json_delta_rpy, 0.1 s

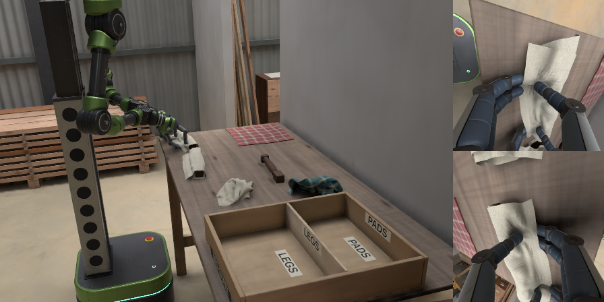R 355 -73 25, 49 0 -87, -87 0 -49, 16, tips 0 -17 145, 12 15 146, -12 16 146. L 326 65 23, 49 -3 -87, 87 2 49, 16, tips 0 18 145, 12 -16 146, -12 -15 146. Base. Camera 104 -1969 685, 23 91 -35, 97 -26 -4

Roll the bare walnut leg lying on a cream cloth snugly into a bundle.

{"right": {"position": {"x": -1.9, "y": -0.1, "z": -1.0}, "rotation": {"roll": -0.1, "pitch": 0.4, "yaw": 0.0}, "grip": 0.16}, "left": {"position": {"x": -2.0, "y": -0.2, "z": -0.9}, "rotation": {"roll": -0.1, "pitch": 0.5, "yaw": 0.0}, "grip": 0.16}}
